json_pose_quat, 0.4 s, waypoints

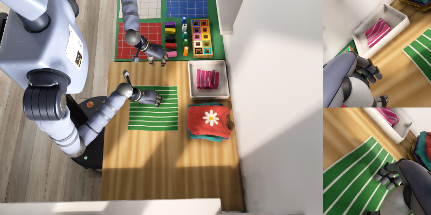R 364 -13 781, 0 0 -100, 99 17 0, 61, tips 15 9 124, 21 85 125, 4 85 125, -12 80 121, -27 82 109. L 411 164 847, 4 0 -100, -100 9 -4, 30, tips 15 -24 124, 21 -69 126, 4 -70 125, -13 -70 122, -28 -72 109. Base. Camera 403 -534 1985, 2 37 -93, 100 -3 1
{"right": {"position": [0.364, -0.013, 0.781], "rotation": [0.000, -0.643, -0.766, 0.000], "gripper": 0.061, "thumb": [0.015, 0.009, 0.124], "index": [0.021, 0.085, 0.125], "middle": [0.004, 0.085, 0.125], "ring": [-0.012, 0.080, 0.121], "little": [-0.027, 0.082, 0.109]}, "left": {"position": [0.411, 0.164, 0.847], "rotation": [0.012, -0.674, 0.738, -0.013], "gripper": 0.030, "thumb": [0.015, -0.024, 0.124], "index": [0.021, -0.069, 0.126], "middle": [0.004, -0.070, 0.125], "ring": [-0.013, -0.070, 0.122], "little": [-0.028, -0.072, 0.109]}, "base": [0.000, 0.000, 0.000]}

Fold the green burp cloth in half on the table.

{"right": {"position": [0.364, -0.016, 0.794], "rotation": [0.001, -0.643, -0.766, 0.000], "gripper": 0.083, "thumb": [0.015, -0.003, 0.124], "index": [0.021, 0.096, 0.125], "middle": [0.004, 0.096, 0.125], "ring": [-0.012, 0.096, 0.122], "little": [-0.028, 0.097, 0.106]}, "left": {"position": [0.411, 0.164, 0.848], "index": [0.021, -0.069, 0.125]}, "base": [0.000, 0.000, -0.001]}
